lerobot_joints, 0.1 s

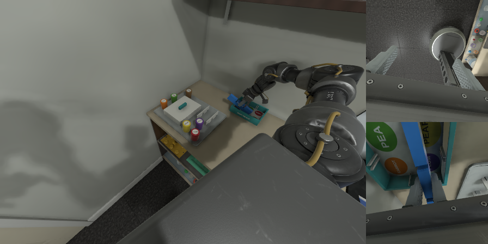R joints 82 85 -103 68 -52 16 59, 419 -735 68, 33 7 -94, -31 95 -4, 18. L joints 164 -14 128 139 28 38 148, 305 391 368, 0 0 -100, 0 -100 0, 110. Torso joints 792. Base. Head -34 50. Camera 114 -44 633, 53 -36 -77, -56 -83 0
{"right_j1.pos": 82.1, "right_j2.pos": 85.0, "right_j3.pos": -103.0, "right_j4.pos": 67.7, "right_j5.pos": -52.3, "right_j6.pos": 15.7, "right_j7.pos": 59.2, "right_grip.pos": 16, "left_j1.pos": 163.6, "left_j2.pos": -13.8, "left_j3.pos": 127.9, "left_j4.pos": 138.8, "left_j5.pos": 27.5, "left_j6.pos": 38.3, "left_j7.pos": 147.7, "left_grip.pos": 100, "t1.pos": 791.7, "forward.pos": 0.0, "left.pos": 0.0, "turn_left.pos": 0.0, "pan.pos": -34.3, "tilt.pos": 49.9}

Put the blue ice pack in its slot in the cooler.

{"right_j1.pos": 82.3, "right_j2.pos": 85.1, "right_j3.pos": -102.9, "right_j4.pos": 67.7, "right_j5.pos": -52.7, "right_j6.pos": 15.6, "right_j7.pos": 59.0, "right_grip.pos": 11, "left_j1.pos": 163.6, "left_j2.pos": -13.8, "left_j3.pos": 127.9, "left_j4.pos": 138.8, "left_j5.pos": 27.5, "left_j6.pos": 38.3, "left_j7.pos": 147.7, "left_grip.pos": 100, "t1.pos": 791.7, "forward.pos": 0.0, "left.pos": 0.0, "turn_left.pos": 0.0, "pan.pos": -34.2, "tilt.pos": 49.9}
